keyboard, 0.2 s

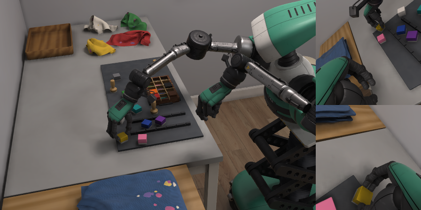R -170 880 1102, -1 100 -1, -81 -1 -59, 30, tips 15 25 125, 24 70 125, 7 69 126, -10 40 66, -21 39 60. L 149 779 1065, 2 100 0, 97 -2 23, 15, tips 15 -32 125, 24 -62 126, 6 -62 125, -10 -40 66, -21 -39 59. Base. Camera 1721, -2 56 83, 100 4 0

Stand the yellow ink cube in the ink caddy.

R> r1 x15 thumb 0 0 -1 index 0 -2 0 middle 0 1 -1
